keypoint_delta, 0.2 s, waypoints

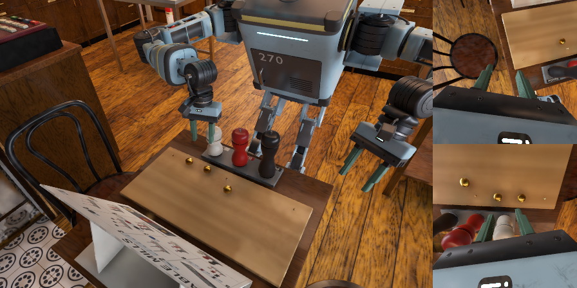R -69 542 641, -4 99 -15, -95 0 30, 45. L 300 484 406, -41 88 -25, -53 0 85, 50. Base. Camera 1430, -3 66 75, 100 5 0

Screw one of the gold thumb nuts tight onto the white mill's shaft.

R465541491502502521510502519 L500500500 B500500500
